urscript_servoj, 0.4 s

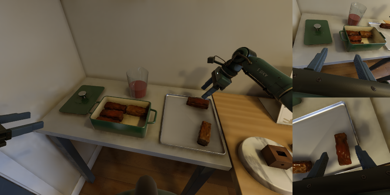R joints 73 38 -59 53 -90 85 -63, 621 -288 881, 13 42 -90, 95 -30 0, 67. L joints -20 37 46 134 83 -75 157, 374 352 959, 75 -43 -49, -50 -87 -1, 65. Torso joints 331. Base. Head 0 40. Camera 114 0 1268, 77 0 -64, 0 -100 0
servoj([1.2667, 0.6611, -1.0274, 0.9165, -1.5707, 1.4850, -1.0955]) # right
rq_move(101) # right
servoj([-0.3547, 0.6494, 0.8083, 2.3411, 1.4504, -1.3032, 2.7369]) # left
rq_move(104) # left
set_torso([0.331])
set_base([0.000, 0.000, 0.0000])
set_head([-0.0008, 0.6972])

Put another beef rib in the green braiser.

servoj([1.2056, 0.6126, -1.0466, 0.8727, -1.5928, 1.3962, -1.1158]) # right
